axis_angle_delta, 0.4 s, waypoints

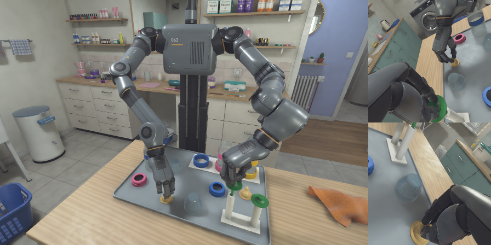R 632 26 48, 0 0 -100, 82 57 0, 4, tips 17 36 124, 24 56 125, 6 58 125, -13 41 60. L 664 245 182, 0 1 -100, -34 94 1, 7, tips 16 -32 124, 24 -55 125, 6 -56 125, -13 -40 61. Camera 1073 185 550, -88 -19 -44, -21 98 0

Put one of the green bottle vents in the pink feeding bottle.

right position: 0.0 0.0 0.0; gripper: 0.0; thumb: 0.1 0.6 -0.2; index: 0.0 -0.3 -0.1; middle: 0.0 -0.3 -0.1; ring: 0.0 0.0 0.0
left position: -0.5 -0.1 9.2; rotation: -0.01 -0.12 -0.99 1.0; gripper: 0.0; thumb: 0.1 -0.6 -0.2; index: 0.0 0.4 -0.2; middle: 0.0 0.3 -0.1; ring: 0.0 -0.1 -0.2
